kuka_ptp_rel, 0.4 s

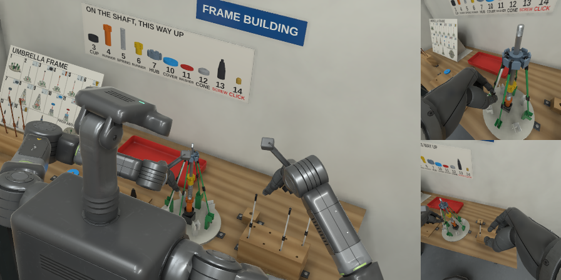R joints 54 63 -23 132 75 -84 71, 408 -200 380, 4 50 -87, 100 -9 0, 5, tips 15 33 124, 15 61 126, 6 43 74, -10 40 66, -22 39 60. L joints 75 35 -93 114 24 -92 142, 515 115 166, 39 -30 -87, -64 -76 -3, 0, tips 16 -37 125, 17 -56 126, 7 -44 64, -10 -43 57, -22 -41 52. Torso joints 276. Base. Camera -572 -457 1247, 74 32 -59, 44 -90 6

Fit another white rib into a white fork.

R: PTP_REL {A1 -8.00, A2 8.76, A3 6.64, A4 -3.14, A5 6.43, A6 6.96, A7 -7.74}
L: PTP_REL {A1 0.35, A2 2.07, A3 0.78, A4 4.17, A5 0.19, A6 -1.07, A7 -0.12}
L: GRIP(6.1)
L: SET_thumb({thumb_x -0.2, thumb_y 5.1, thumb_z 0.2})
L: SET_index({index_x -1.0, index_y -5.4, index_z 0.0})
L: SET_middle({middle_x 0.0, middle_y 0.5, middle_z 4.8})
L: SET_ring({ring_x 0.3, ring_y 0.6, ring_z 4.5})
L: SET_little({little_x -0.1, little_y 1.3, little_z 1.3})
